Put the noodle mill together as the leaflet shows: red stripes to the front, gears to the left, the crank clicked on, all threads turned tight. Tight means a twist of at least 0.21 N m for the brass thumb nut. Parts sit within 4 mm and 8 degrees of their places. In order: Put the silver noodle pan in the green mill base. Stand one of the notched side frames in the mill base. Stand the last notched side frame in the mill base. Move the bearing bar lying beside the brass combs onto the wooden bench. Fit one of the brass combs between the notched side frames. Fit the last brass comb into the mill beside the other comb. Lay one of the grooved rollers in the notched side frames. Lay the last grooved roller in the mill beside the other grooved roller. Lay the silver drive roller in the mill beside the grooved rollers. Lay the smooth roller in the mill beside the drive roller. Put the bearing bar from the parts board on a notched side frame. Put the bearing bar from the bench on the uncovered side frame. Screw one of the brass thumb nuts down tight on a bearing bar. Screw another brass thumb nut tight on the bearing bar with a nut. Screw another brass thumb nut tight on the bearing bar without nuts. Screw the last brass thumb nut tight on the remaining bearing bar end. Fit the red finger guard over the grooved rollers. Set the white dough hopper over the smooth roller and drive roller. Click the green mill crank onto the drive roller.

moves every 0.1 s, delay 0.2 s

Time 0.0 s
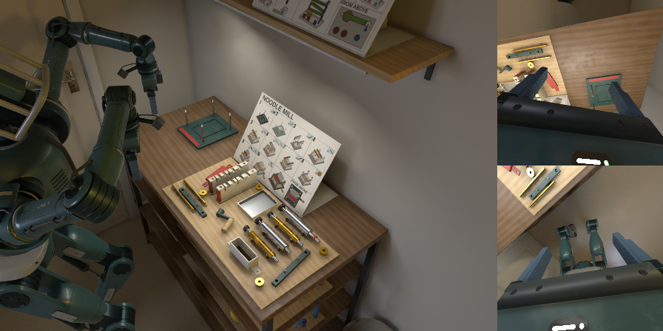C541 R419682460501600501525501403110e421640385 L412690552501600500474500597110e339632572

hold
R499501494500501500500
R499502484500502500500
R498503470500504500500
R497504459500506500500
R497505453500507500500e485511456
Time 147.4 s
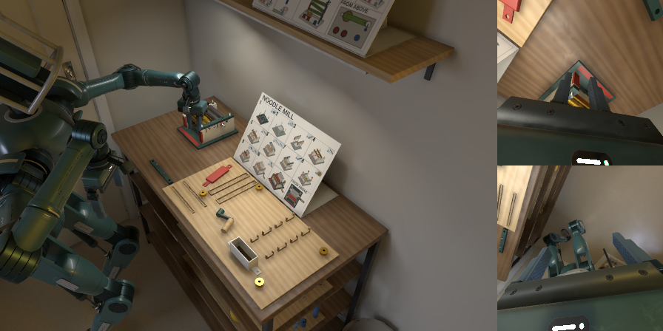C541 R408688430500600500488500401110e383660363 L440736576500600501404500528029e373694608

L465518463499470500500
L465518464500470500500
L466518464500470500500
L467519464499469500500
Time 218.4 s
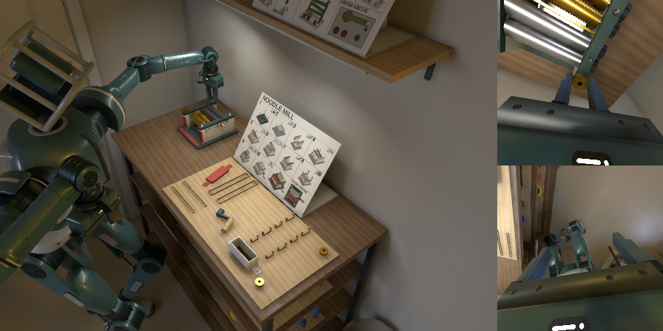C541 R414688396500600500461500408110e371660339 L454738638499600500424499565027e389681602

L501500500501477500510
L501500500501454500508
L501500500500445500500
L500500500500445500500
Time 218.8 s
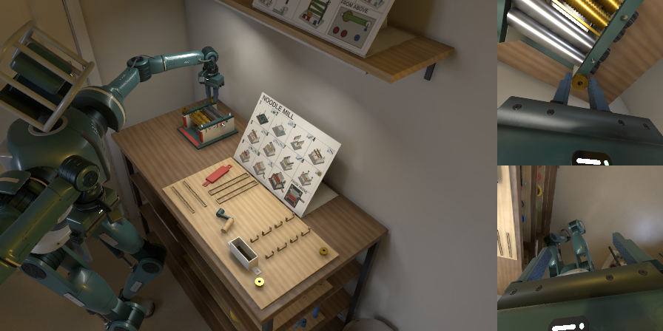C541 R414688396500600500461500408110e371660339 L455737638499600501411499546034e389681602

L500500500500445500500
L500500500501446500500
L500500500501446500500
L500500500500445500500
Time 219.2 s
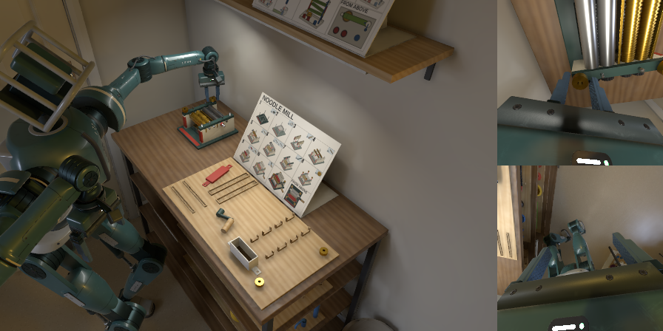C541 R414688396500600500461500408110e371660339 L455737638499600500407499464035e389682602

L500500500500445500500
L500500500500445500500
L500500500501445500500
L500500500501445500500
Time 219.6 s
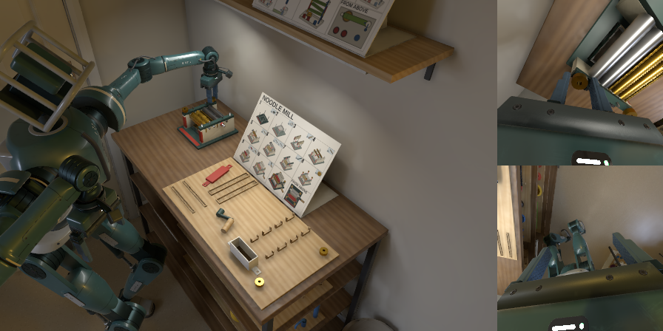C541 R414688396500600500461500408110e371660339 L455738638499600500463499407035e389682602

L500500500500445500500
L500500500500446500500
L500500500500446500500
L500500500500445500500
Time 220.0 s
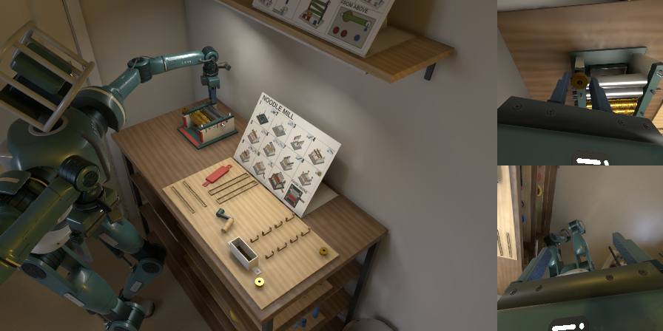C541 R414688396500600500461500408110e371660339 L455737638499600499545500411035e389682602

L500500500501445500500
L500500500501445501500
L500499500500446500500
L500500500500446500500
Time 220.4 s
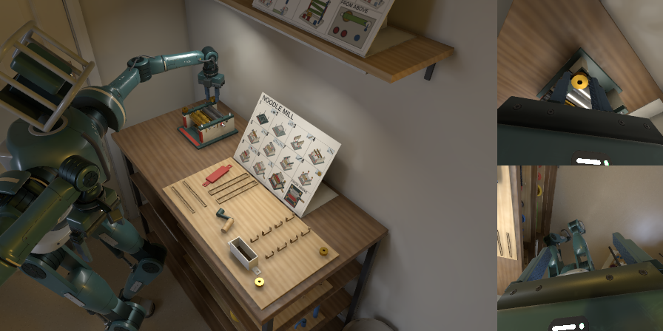C541 R414688396500600500461500408110e371660339 L455737638499600500596501473035e389682602

L500500500500445500500
L500500500500445500500
L500500500500445500500
L500500500500445500500
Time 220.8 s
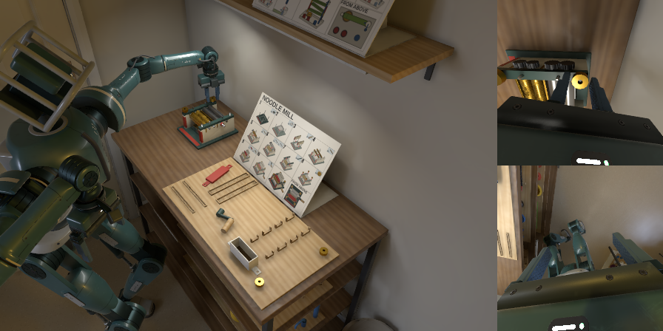C541 R414688396500600500461500408110e371660339 L455737638500600500585500553035e389681602

L500500500500445501500
L500500500500449501500
L500500500501469500500
hold
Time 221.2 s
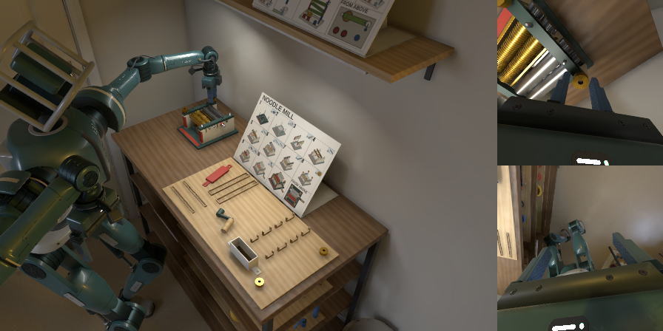C541 R414688396500600500461500408110e371660339 L455737638500600500518500598035e389682602

L500500500500499500500
hold
hold
L500500500500503500487
